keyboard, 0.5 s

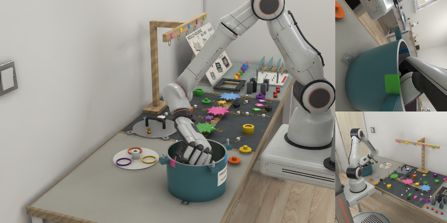R 37 743 1257, -37 83 -41, 74 0 -67, 25, tips 20 34 176, 21 96 178, 9 64 89, -15 61 79, -32 60 72. Base. Camera 790, -1 37 93, 100 3 0

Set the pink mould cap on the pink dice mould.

> z7 thumb 1 -3 0 index 0 7 0 middle -1 -1 10 ring 0 -3 9 little 0 -3 8
